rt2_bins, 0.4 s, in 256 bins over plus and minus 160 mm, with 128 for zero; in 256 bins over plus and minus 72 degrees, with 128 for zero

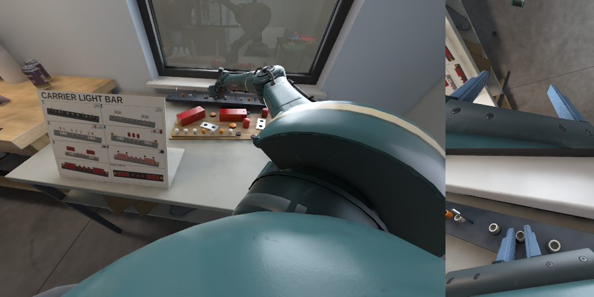R 629 -686 65, 65 -40 -65, -52 -85 1, 17. L 483 230 285, 0 0 -100, 0 100 0, 110. Base. Head -52 46. Camera 81 -65 473, 43 -54 -72, -78 -62 0

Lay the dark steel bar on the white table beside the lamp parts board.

0 128 129 128 128 128 128 255 128 128 128 128 128 128 0 128 128 128 128 128
